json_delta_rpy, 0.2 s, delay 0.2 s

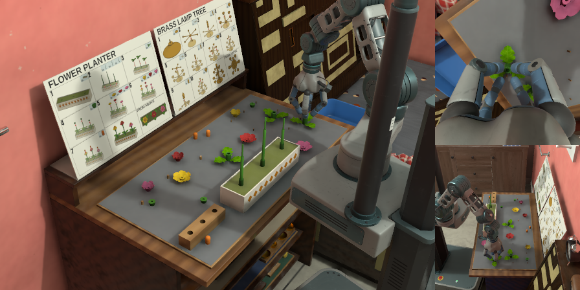R 461 -255 64, -1 1 -100, 86 52 0, 26, tips 0 -22 158, 22 0 158, 0 22 158, -22 0 157. Camera -588 1130 1089, 61 -56 -57, -67 -74 1

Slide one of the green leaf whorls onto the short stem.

{"arm": {"position": {"x": 0.6, "y": 0.5, "z": -6.1}}}
